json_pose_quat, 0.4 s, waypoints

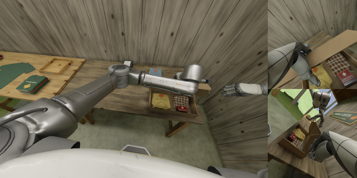R 574 -565 221, 28 28 -92, 9 95 31, 3, tips 17 41 134, 25 60 136, 6 60 135, -11 61 131. L 570 -245 255, -4 -9 -100, -100 2 3, 99, tips 9 6 134, 25 -109 135, 7 -109 135, -12 -109 131. Base. Head 9 52. Camera 131 7 734, 61 10 -79, 15 -99 0
{"right": {"position": [0.574, -0.565, 0.221], "rotation": [0.132, 0.065, 0.977, 0.152], "gripper": 0.003, "thumb": [0.017, 0.041, 0.134], "index": [0.025, 0.060, 0.136], "middle": [0.006, 0.060, 0.135], "ring": [-0.011, 0.061, 0.131]}, "left": {"position": [0.570, -0.245, 0.255], "rotation": [0.044, 0.699, -0.714, 0.020], "gripper": 0.099, "thumb": [0.009, 0.006, 0.134], "index": [0.025, -0.109, 0.135], "middle": [0.007, -0.109, 0.135], "ring": [-0.012, -0.109, 0.131]}, "base": [0.000, 0.000, 0.000], "head": [0.150, 0.900]}

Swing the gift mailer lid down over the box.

{"right": {"position": [0.573, -0.565, 0.221], "middle": [0.006, 0.060, 0.136], "ring": [-0.011, 0.060, 0.131]}, "left": {"position": [0.561, -0.246, 0.247], "rotation": [0.040, 0.696, -0.717, 0.022], "gripper": 0.096, "index": [0.025, -0.107, 0.136], "middle": [0.007, -0.106, 0.136]}}
